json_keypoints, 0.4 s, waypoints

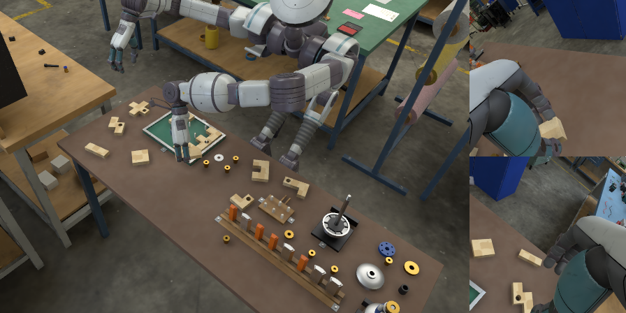R 668 -457 319, 0 0 -100, 99 16 0, 60, tips 21 18 153, 30 98 155, 6 98 155. L 749 -80 112, 1 0 -100, -54 -84 0, 28, tips 22 -31 153, 30 -79 155, 5 -81 154. Base. Camera 1453 704 1243, -55 -40 -73, -64 77 6
{"right": {"points": [668.4, -457.3, 438.6, 628.9, -463.6, 318.6, 707.6, -450.5, 318.5], "thumb": [21.3, 17.9, 153.0], "index": [29.8, 98.2, 154.7], "middle": [5.9, 98.0, 154.5]}, "left": {"points": [747.6, -80.2, 231.8, 735.6, -100.5, 111.6, 761.6, -59.7, 111.9], "thumb": [21.5, -31.2, 153.1], "index": [29.5, -79.2, 154.7], "middle": [5.4, -80.7, 154.0]}, "base": [0.0, 0.0, 0.000]}

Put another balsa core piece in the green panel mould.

{"right": {"points": [668.8, -456.7, 438.7, 629.1, -463.1, 318.7, 708.2, -449.9, 318.6], "thumb": [21.0, 17.7, 152.7], "index": [29.7, 97.7, 154.9], "middle": [5.9, 98.0, 155.0]}, "left": {"points": [648.1, -141.4, 236.1, 633.5, -150.7, 116.2, 662.3, -132.9, 116.1], "thumb": [23.5, -52.6, 147.9], "index": [29.4, -64.8, 150.3], "middle": [5.7, -74.6, 151.8]}, "base": [0.3, -0.2, 0.000]}
